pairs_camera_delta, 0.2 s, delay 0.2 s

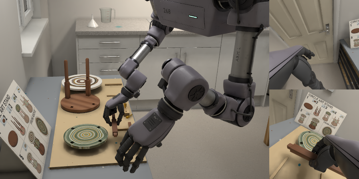R -93 151 1482, -1 97 23, -99 1 -11, 16, tips 15 32 124, 22 62 125, 5 62 125, -12 43 56, -28 39 51. L 14 160 849, -8 77 63, 86 -27 43, 96, tips 15 12 123, 26 -105 124, 5 -106 125, -16 -106 122, -40 -102 103. Base. Camera 1629, 3 -92 -39

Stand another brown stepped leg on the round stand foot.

R: position x=-65 y=-48 z=+41 rotation rx=+15.2 ry=+6.0 rz=+6.1 grip=-15 thumb thumb_x=+5 thumb_y=+34 thumb_z=-15 index index_x=-1 index_y=-18 index_z=-7 middle middle_x=+0 middle_y=-18 middle_z=-9 ring ring_x=+0 ring_y=+0 ring_z=+0 little little_x=+0 little_y=+1 little_z=+0 | L: position x=+0 y=+0 z=+0
